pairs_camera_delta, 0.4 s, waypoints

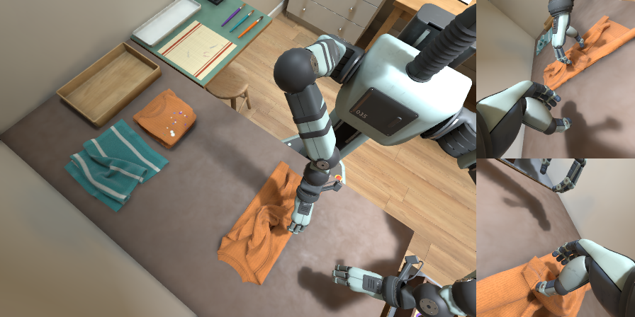R 194 197 762, -7 39 92, -22 89 -39, 55, tips 12 5 105, 18 73 106, 3 73 105, -10 74 102. L 307 328 659, -8 36 93, 96 29 -3, 35, tips 13 -15 104, 18 -63 105, 3 -63 105, -11 -64 102. Base. Camera 1616, 7 -37 -93

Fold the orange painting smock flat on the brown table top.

R: position x=-4 y=+25 z=+50 rotation rx=-0.5 ry=+1.2 rz=+3.6 grip=+7 thumb thumb_x=+0 thumb_y=-3 thumb_z=+0 index index_x=+0 index_y=+4 index_z=+0 middle middle_x=+0 middle_y=+4 middle_z=+0 ring ring_x=+0 ring_y=+2 ring_z=+0 | L: position x=+0 y=+0 z=+0 grip=+1 thumb thumb_x=+0 thumb_y=+0 thumb_z=+0 index index_x=+0 index_y=+0 index_z=+0 middle middle_x=+0 middle_y=+0 middle_z=+0 ring ring_x=+0 ring_y=+0 ring_z=+0 | base forward=+0 left=+0 turn_left=+0.0
